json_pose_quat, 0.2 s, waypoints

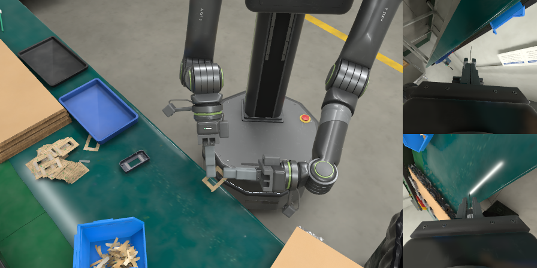R 577 -221 58, 66 9 -74, -75 0 -66, 11. L 579 -181 55, 0 -100 0, 74 0 67, 0. Camera 1075 -225 814, -62 -2 -78, -5 100 1
{"right": {"position": [0.577, -0.221, 0.058], "rotation": [0.282, -0.671, 0.649, -0.220], "gripper": 0.011}, "left": {"position": [0.579, -0.181, 0.055], "rotation": [0.645, 0.646, 0.289, -0.287], "gripper": 0.000}}

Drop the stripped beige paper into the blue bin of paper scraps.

{"right": {"gripper": 0.008}, "left": {"gripper": 0.005}}
